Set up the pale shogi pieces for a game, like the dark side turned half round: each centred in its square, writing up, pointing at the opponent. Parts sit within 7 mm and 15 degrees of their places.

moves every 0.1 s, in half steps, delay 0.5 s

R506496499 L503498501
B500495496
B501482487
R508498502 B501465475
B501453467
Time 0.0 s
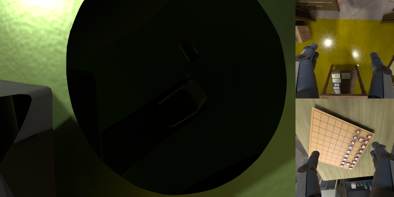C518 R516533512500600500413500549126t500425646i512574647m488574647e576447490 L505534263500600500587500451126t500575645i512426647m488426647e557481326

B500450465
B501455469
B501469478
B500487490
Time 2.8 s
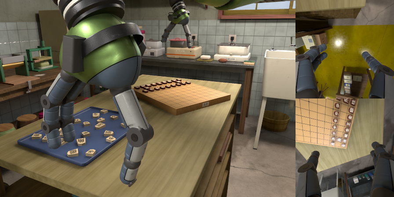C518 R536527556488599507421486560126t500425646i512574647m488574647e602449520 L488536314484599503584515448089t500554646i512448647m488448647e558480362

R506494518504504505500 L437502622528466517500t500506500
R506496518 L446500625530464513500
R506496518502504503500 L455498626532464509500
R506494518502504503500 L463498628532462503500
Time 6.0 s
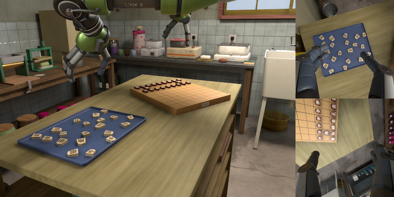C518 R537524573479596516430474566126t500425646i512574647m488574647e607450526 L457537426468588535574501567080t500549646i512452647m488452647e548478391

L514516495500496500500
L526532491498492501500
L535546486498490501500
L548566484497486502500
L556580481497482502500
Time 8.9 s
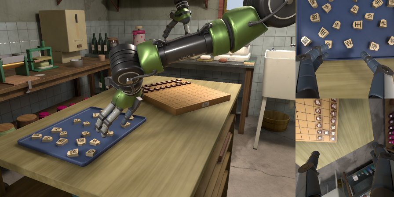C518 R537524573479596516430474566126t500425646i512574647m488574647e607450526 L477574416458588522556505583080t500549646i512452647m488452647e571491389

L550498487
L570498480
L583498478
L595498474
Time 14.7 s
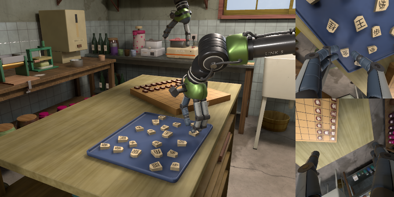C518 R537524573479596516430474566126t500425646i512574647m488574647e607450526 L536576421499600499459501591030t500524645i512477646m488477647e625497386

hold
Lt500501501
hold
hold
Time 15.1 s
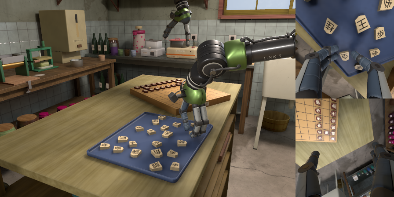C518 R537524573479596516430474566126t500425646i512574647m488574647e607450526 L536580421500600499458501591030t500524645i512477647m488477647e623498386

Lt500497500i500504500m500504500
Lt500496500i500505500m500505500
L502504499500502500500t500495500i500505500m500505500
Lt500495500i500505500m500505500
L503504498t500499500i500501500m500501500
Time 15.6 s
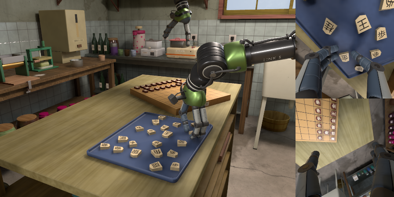C518 R538524573478596516430474566126t500425646i512574647m488574647e607450526 L536581421499600499458501591030t500524645i512477647m488477646e623498386

L505504496500502500500t500496499i500503499m500504499
hold
L503502498t500495499
L503492498t500496499
L503478498497498500500
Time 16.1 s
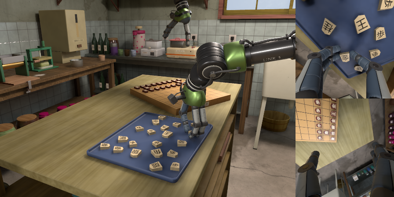C518 R538524573478596515430474566126t500425646i512574647m488574647e607450526 L535581421499600499459500591021t500520645i512482647m488481647e623498386

L504464502498504501500
L506456508500516500500t500498499
L509460518501536502500
L512468526501554502500
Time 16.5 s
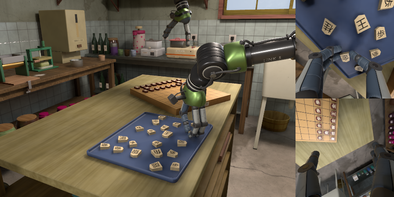C518 R538524573479596515430474566126t500425646i512574647m488574647e607450526 L535581421499600500459500591019t500519645i512485646m488482646e623498386

L515478536501576504500t500498500
L518484544501592504500
L521488552502604506500
L524488552503610508500
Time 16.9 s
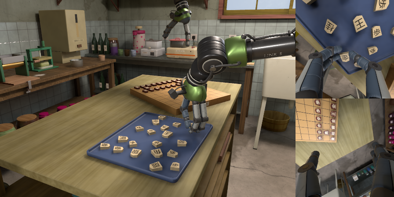C518 R537524573479596516430474566126t500425646i512574647m488574647e607450526 L536577422499600499462501592018t500518645i512485646m488482647e624497386

L525488554504614512500
L525490554503616518500
L526490555504614522500t500497499i500501500m500504499
L524490555504614525500
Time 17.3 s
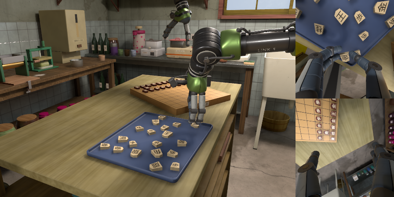C518 R537524573479596516430474566126t500425646i512574647m488574647e607450526 L538572427496600500501500600018t500519645i512485646m488482647e621498386

L524488555502612526500t500496499m500505499
L525488554499612526500i500501500
L526488555496610528500
L524490555494610529500
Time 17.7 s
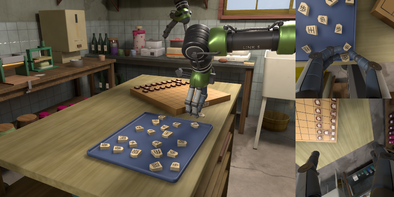C518 R537524573479596516430474566126t500425646i512574647m488574647e607450526 L542570437491599505564502577018t500519645i512485646m488482647e614499387

L524492555493608530500
L524494555490608527500
L524496555486606525500
L524498555482606523500
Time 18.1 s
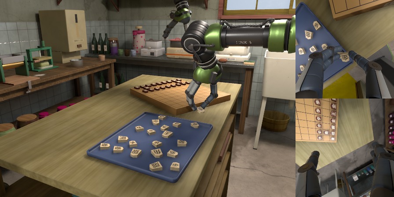C518 R537524573479596516430474566126t500425646i512574647m488574647e607450526 L546569447482597516597514520017t500518645i512486646m488482647e611499388

L525500556480604523500
L523500558478604521500
L525500556477604520500
L522500556476606518500
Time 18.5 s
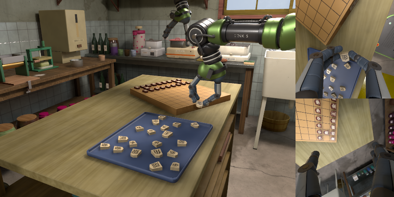C518 R537524573479596516430474566126t500425646i512574647m488574647e607450526 L549567457479594525585531457017t500518645i512486646m488482647e608499390

L522502556474606515500
L522504556471606512500
L523502558472606509500
L523502558473604508500
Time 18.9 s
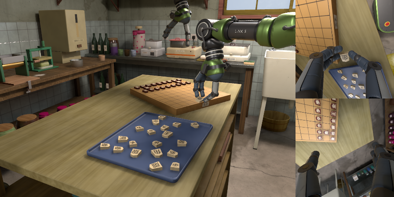C518 R537524573479596516430474566126t500425646i512574647m488574647e607450526 L553567465482595527545532417017t500518645i512486646m488482647e604499395

L522500553475602504500t500498499m500506498
L521500552478596501500
L518498544480586500500
L515498536484572499500
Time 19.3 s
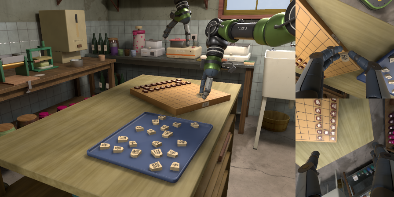C518 R537524573479596516430474566126t500425646i512574647m488574647e607450526 L557568476489597521475517405017t500518645i512486646m488482647e602498403

L512498529489556498500m500505499
L509498518490540497500
L506498511493524498500
L504498505496512498500
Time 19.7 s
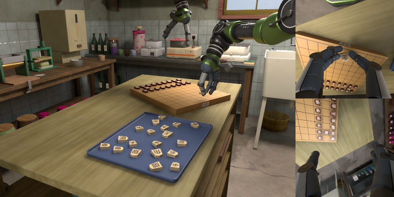C518 R537524573479596515430474566126t500425646i512574647m488574647e607450526 L561569486496599510423503436017t500518645i512486646m488482647e602496410

hold
hold
hold
L500498497500500500500
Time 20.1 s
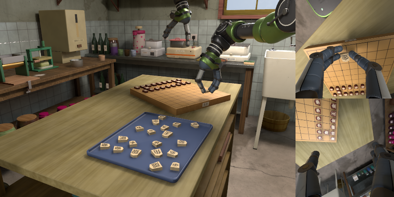C518 R538524573478596515430474566126t500425646i512574647m488574647e607450526 L563569492499600502405500468017t500518645i512486646m488482647e602495414

hold
L503506498500498500500
L510516497500496500500
L515524496500494500500
L513528498500494500500
L508528497
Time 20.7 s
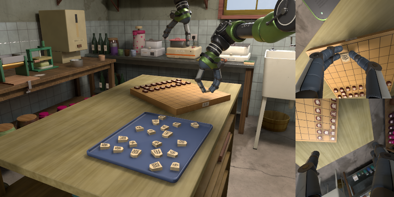C518 R537524573478596515430474566126t500425646i512574647m488574647e607450526 L563568493500600500404500474017t500518645i512486646m488482647e602495415

L503524498
L502516496
hold
hold
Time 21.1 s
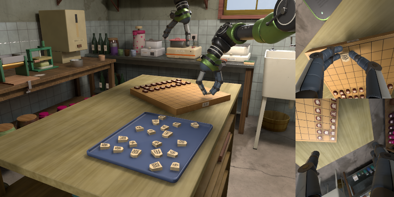C518 R537524573479596515430474566126t500425646i512574647m488574647e607450526 L565571493500600500404500471017t500518645i512486646m488482647e602495416

hold
L500502497500498500500t500499500m500502499
Lt500499500m500500501
Lt500502500i500498500m500498500
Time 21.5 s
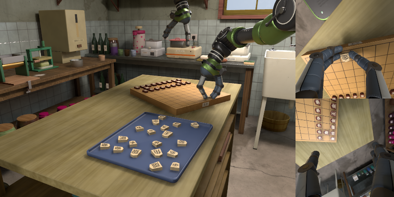C518 R537524573478596515430474566126t500425646i512574647m488574647e607450526 L566575492500600500405500470017t500518645i512486646m488482647e602495417

L500498497500498500500t500503500i500497500m500497500
L500490497500500500500t500504500i500495500m500495500
L500476497t500504500m500495500
L496466488500500500500i500495500
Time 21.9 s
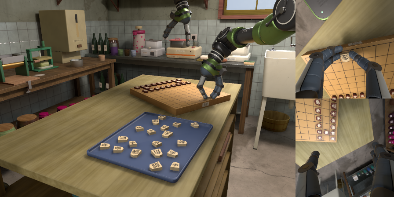C518 R538524573478596515430474566126t500425646i512574647m488574647e607450526 L566575492500600500405500470017t500519645i512486646m488482647e602495417

L491462474500496500500i500496501
L480472453500492500500i500496501
L470484433500486500500
L458496407500480500500
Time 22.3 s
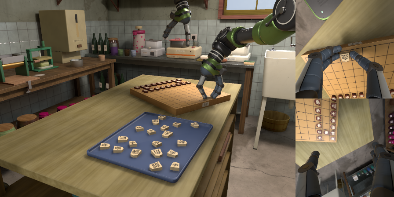C518 R537524573479596515430474566126t500425646i512574647m488574647e607450526 L565575492500600500405500469024t500522645i512483646m488479647e602495417

L447498390500474500500
L441500374500468500500
L438500367498464501500
L436500361498460501500
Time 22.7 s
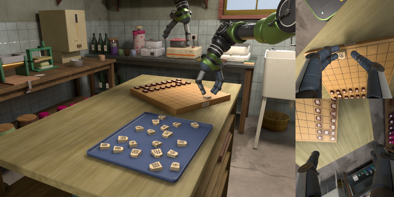C518 R538524573478596515430474566126t500425646i512574647m488574647e607450526 L563569488500600500406500467029t500524645i512478646m488477647e602496412

L436500361497458500500
L436504361497456500500
L436510361498454501500
L436518361498452501500
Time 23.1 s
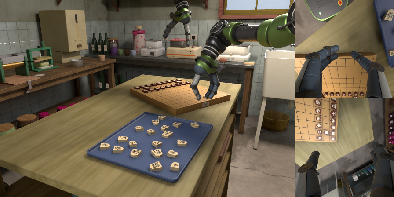C518 R537524573478596515430474566126t500425646i512574647m488574647e607450526 L555569472501600501411501454030t500524645i512478647m488477647e604498401

L436522361498450501500
L434522362498450501500
L434520362498450501500
L434516362498452501500
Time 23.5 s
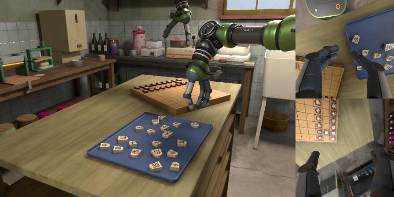C518 R537524573478596515430474566126t500425646i512574647m488574647e607450526 L542569445501600500427501432030t500524645i512478647m488476647e607499391

L434512362497452500500
L436508365497456500500
L438506371497460500500
L446506385498466501500
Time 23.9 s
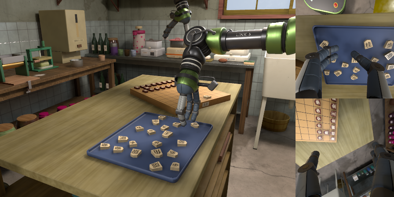C518 R537524573478596515430474566126t500425646i512574647m488574647e607450526 L531573421502600501450501413030t500524645i512477647m488476647e610499389

L455504404498472501500
L466502428498480501500
L474500449498486501500
L484500469498492501500
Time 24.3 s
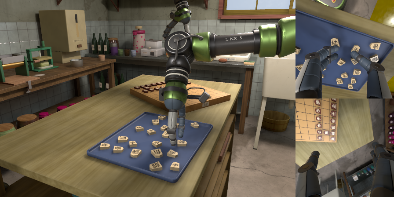C518 R537524573478596515430474566126t500425646i512574647m488574647e607450526 L520575397502600501476501403030t500524645i512477647m488476647e605499391

L494500482
L500498493498498501500
L500498497
hold
